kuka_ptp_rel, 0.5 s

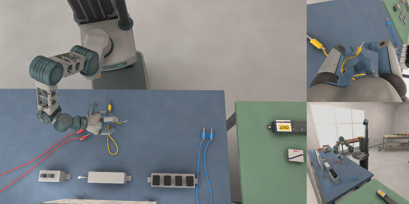R joints 18 15 31 122 -62 42 5, 512 42 55, -1 78 -62, 100 1 0, 9, tips 0 -16 158, 37 0 158, 0 12 157, 24 0 99. Torso joints 552. Base. Camera 833 244 1292, -31 0 -95, 16 99 -5

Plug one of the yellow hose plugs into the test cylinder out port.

PTP_REL {A1 -1.81, A2 5.22, A3 -7.67, A4 13.44, A5 4.84, A6 -16.10, A7 3.95}
GRIP(0.0)
